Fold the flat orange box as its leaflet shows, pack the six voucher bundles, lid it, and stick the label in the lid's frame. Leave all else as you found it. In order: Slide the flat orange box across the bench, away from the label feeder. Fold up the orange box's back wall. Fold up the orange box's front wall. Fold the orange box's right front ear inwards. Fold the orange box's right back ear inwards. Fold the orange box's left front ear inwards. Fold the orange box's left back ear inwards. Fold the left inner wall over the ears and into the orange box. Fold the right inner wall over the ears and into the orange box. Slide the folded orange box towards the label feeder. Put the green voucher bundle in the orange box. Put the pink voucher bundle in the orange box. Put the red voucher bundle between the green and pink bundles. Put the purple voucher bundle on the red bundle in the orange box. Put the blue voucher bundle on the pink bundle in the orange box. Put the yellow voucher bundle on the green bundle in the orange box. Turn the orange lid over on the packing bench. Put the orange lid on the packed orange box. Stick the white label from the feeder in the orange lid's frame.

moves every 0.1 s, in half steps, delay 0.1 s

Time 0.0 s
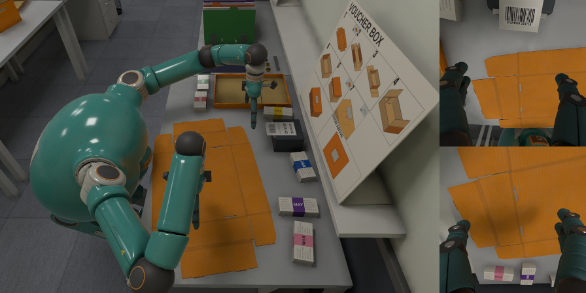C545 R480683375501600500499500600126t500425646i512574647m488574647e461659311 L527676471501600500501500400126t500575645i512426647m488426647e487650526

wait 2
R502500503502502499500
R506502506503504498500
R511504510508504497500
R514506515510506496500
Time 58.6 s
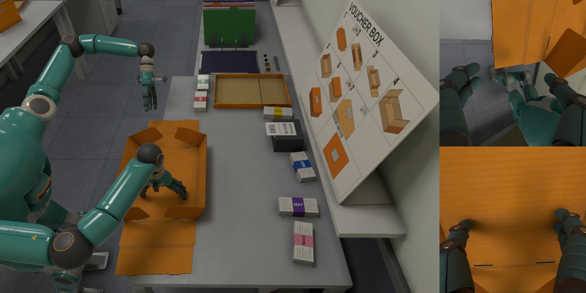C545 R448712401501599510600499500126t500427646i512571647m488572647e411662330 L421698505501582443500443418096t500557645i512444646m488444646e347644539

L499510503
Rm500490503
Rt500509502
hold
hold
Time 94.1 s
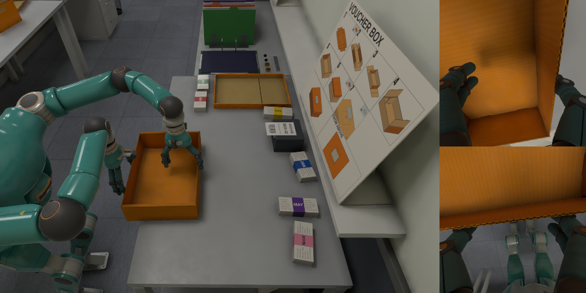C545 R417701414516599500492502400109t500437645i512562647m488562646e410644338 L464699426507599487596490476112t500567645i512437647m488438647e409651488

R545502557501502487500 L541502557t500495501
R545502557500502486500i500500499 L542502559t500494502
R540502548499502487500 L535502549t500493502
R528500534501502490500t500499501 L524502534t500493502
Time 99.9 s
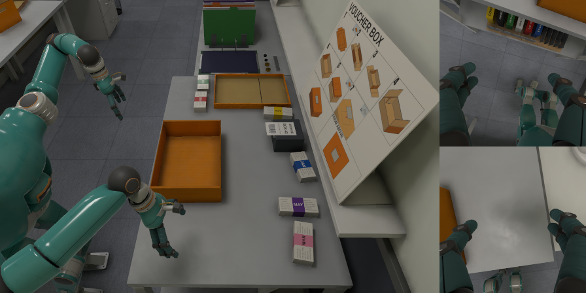C545 R468685348540592495485501401109t500437645i512563647m488562646e394642299 L397683487523597500520495402108t500563645i512437647m488438647e333642540

R549500394498502497500 L500502500
R542500412498502497500
R530500439498502497500 L500502500
R515500464
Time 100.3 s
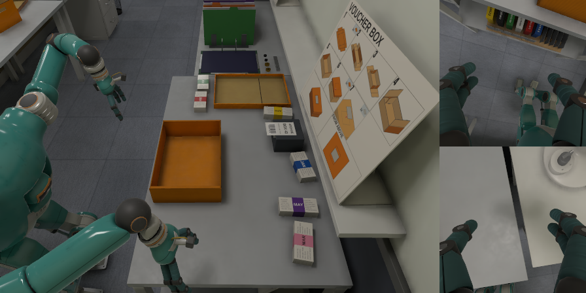C545 R477685327541591493483500401109t500437645i512563647m488562646e390644293 L397683487523597500520495402108t500563645i512437647m488438647e333642540

R507500484
hold
hold
hold
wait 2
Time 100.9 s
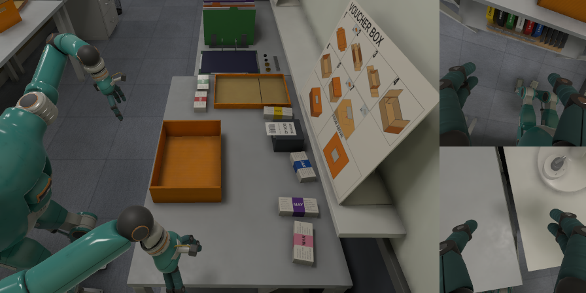C545 R479685324541591493483500401109t500437645i512563647m488562646e390644293 L397683487523597500520495402108t500563645i512437647m488438647e333642540

R498500501
hold
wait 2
B502501500
B506505500
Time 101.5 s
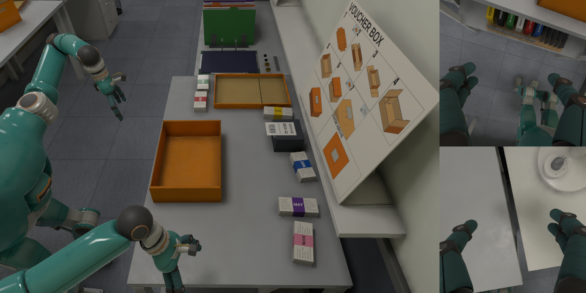C545 R479685324542591493483500401109t500437645i512563647m488562646e390644293 L397683487523597500520495402108t500563645i512437647m488438647e333642540

B512510500
L504502502 B519516500
L504502502500500500500 B525521500
L504502502 B531525500
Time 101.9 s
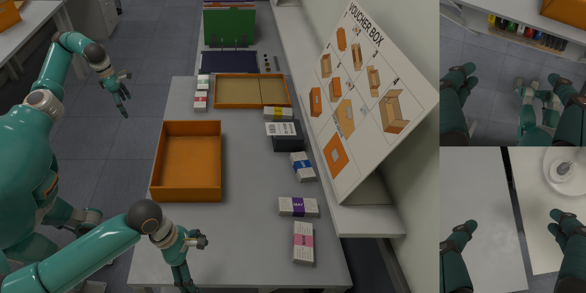C545 R484685329542591493483500401109t500437645i512563647m488562646e395644296 L403683492524597500520495402108t500563645i512437647m488438647e338642543

B535528499
B538532499
B542535500
B544536500
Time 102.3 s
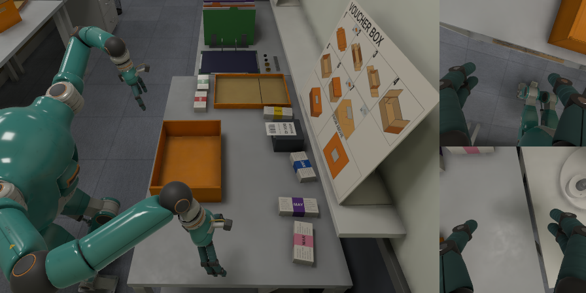C545 R500685341542591493483500402109t500437645i512563647m488562646e409644308 L419683504524597500520496402108t500563645i512437647m488438647e353642555

B544536500
B544536500
B543536500
B541534499
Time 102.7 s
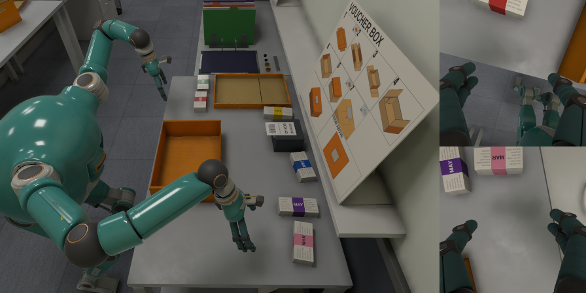C545 R520685357541591492483500402109t500437645i512563647m488562646e429644323 L439683520524597500520495402108t500563645i512437647m488438647e372642571

B539532499
B535529500
B531526500
B526521500
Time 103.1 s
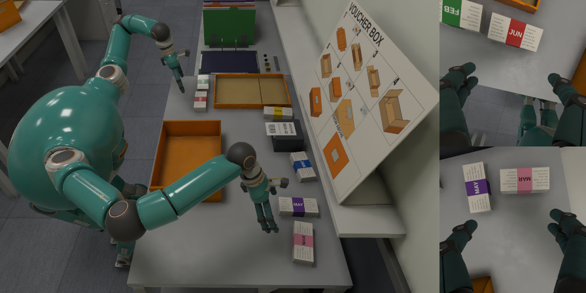C545 R536685370541591492483500402109t500437645i512563647m488562646e445644337 L456683533523597500520495402108t500563645i512437647m488438647e389642584

B519516500
B513511500
B506505500
hold
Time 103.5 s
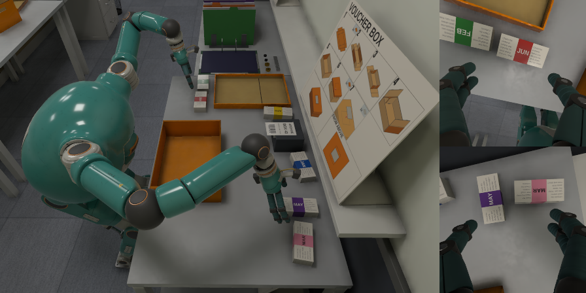C545 R544685376541591492482500402109t500437645i512563647m488562646e455644344 L463683539523597500520495402108t500563645i512437647m488438647e399642592

hold
Lt500501500m500499500
Lt500508498i500492498m500492498
Lt500521493i500479494m500478494
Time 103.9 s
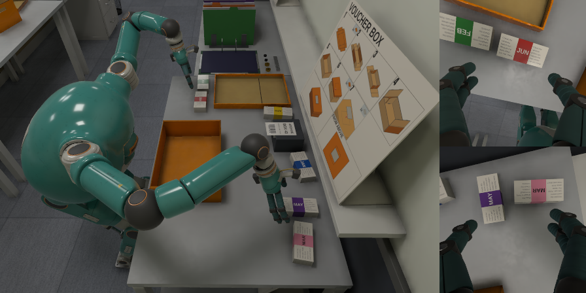C545 R544685376541591492482500402109t500437645i512563647m488562646e455644344 L463683539524597500520495402110t500564645i512437647m488437647e399642592

Lt500532485i500469487m500468486
Lt500529483i500470485m500470484
Lt500518487i500479487m500480487
Lt500509493
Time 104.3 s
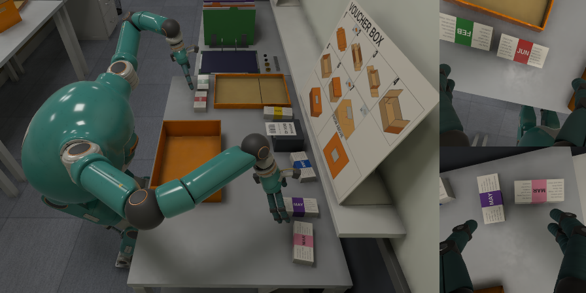C545 R544685376541591492483500402109t500437645i512563647m488562646e455644344 L463683539524597500520495402126t500597630i512404634m488404633e399642592

Li500496497
hold
Rt500499500
Rt500492498i500507498m500508498
Rt500479493i500521493m500521494
Rt500470487i500533487m500533487
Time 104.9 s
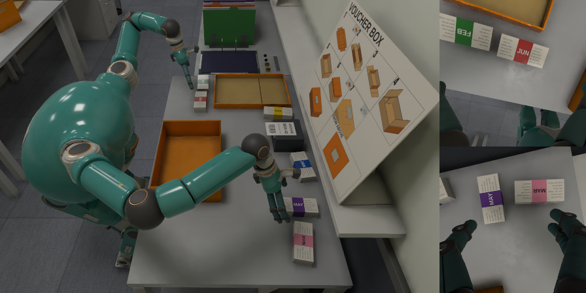C545 R544685376541591492483500402112t500434645i512564647m488564646e455644344 L463683539524597500520495402126t500602626i512397629m488399629e399642592

Rt500472484i500532484m500531484
Rt500482487
Rt500490491m500509493
Rt500496496i500503497
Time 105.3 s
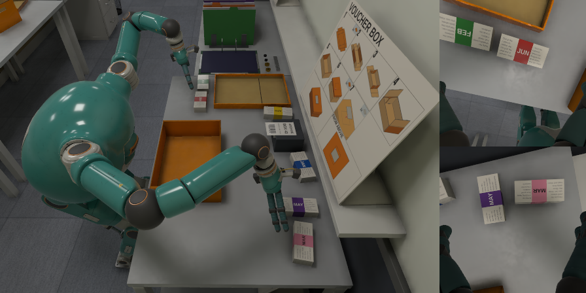C545 R544685376541591492483500402126t500402629i512599631m488599631e455644344 L463683539524597500520495402126t500602626i512397629m488399629e399642592

hold
Rt500505504i500495503m500494504 Lt500495505i500506504m500506504
Rt500512510i500487508m500487508 Lt500488510i500514508m500513508
Rt500512510i500487508m500487508 Lt500488509m500513508
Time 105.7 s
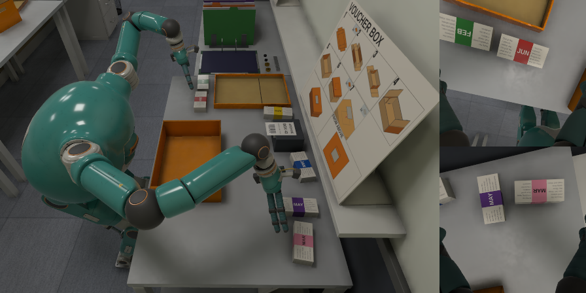C545 R544685376541591492483500402126t500399626i512601630m488601630e455644344 L463683539524597500520495402126t500602627i512399630m488400630e399642592

Rt500510509i500488508m500488508 Lt500484511i500511506m500512507
Rt500503502i500497501m500497501 Lt500487509i500512508m500512508
Rt500513507i500489505m500489505 Lt500497502i500503502m500503502
Rt500504502i500497501m500498501 Lt500487505i500511505m500511505
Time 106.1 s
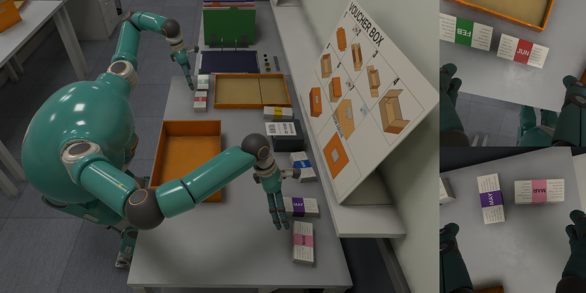C545 R544685376541591492483500402126t500412637i512587638m488586638e455644344 L463683539524597500520495402126t500583641i512416640m488417641e399642592

Rt500514507i500489506m500489506 Lt500497502i500503503m500503503
Rt500524508i500481507m500482507 Lt500499501i500501502m500502502
Rt500499500i500502500m500501500 Li500500501
R502500499t500487495i500509497m500509497 L501502502t500490504i500509504m500510504
